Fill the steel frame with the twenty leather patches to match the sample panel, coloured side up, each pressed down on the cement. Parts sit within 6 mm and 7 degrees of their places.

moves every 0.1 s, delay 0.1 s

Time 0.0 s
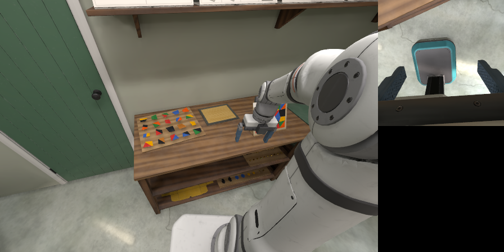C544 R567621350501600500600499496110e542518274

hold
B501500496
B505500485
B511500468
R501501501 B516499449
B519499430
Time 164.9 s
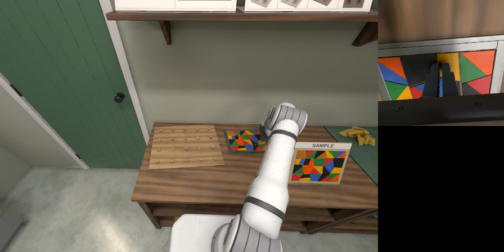C544 R628694411501600500501500400004e587588345

R499506500
R496497502
R476494502
R457495503
R466504502
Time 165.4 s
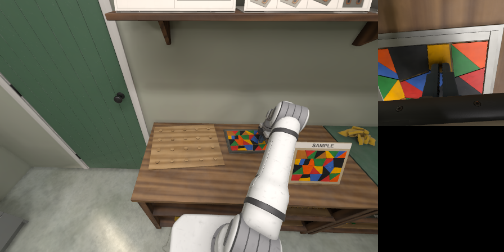C544 R621694410501600500502500400004e585583344

R487512500
R500505499
R496497499
R475494498
R455495497
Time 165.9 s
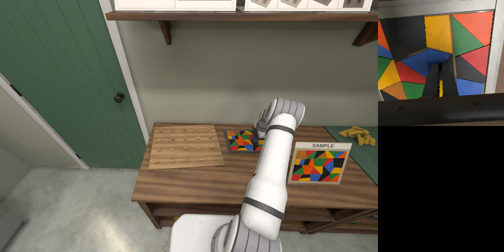C544 R613695410501600500501500400004e580580345

R464504497
R487512499
R501505500
R498497501
R477494502
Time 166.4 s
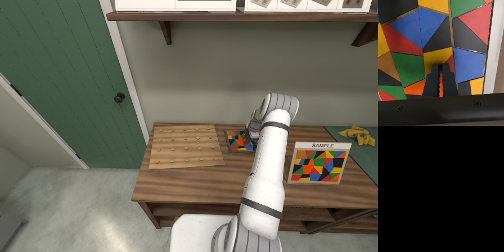C544 R602695410501600500502500400004e574576346

R457495503
R465504502
R487512501
R501505500
R498497500
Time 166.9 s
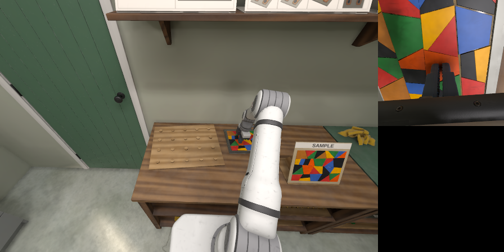C544 R589695411501600501502501400004e567573348

R478494498
R460495496
R467504496
R488512498
R500505500
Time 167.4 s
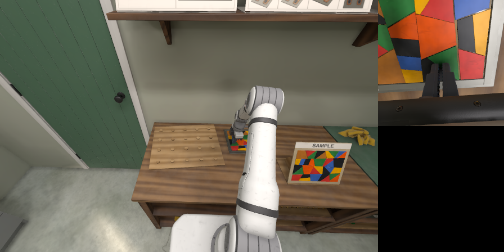C544 R577695410501600500502500400004e561570348

R501496496
R501494477
R501495460
R501504467
R501512487
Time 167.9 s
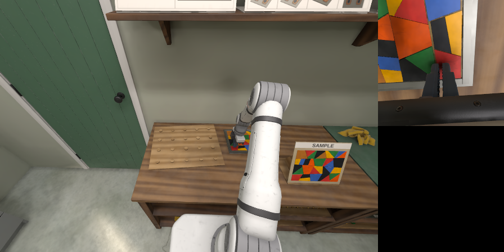C544 R577694399500600501502501400004e561564345

R500505500
R504496501
R524494500
R542495499
R533505499
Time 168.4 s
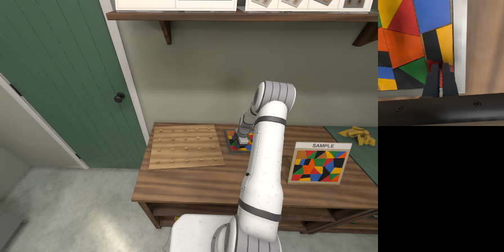C544 R584694397501600500502500400004e564563343

R512512500
R500504501
R503496501
R524494504
R543495506
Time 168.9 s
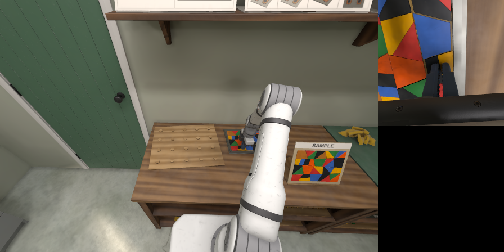C544 R591694397500600500502500400004e569565342

R535505505
R513512502
R500505500
R503496500
R524494498
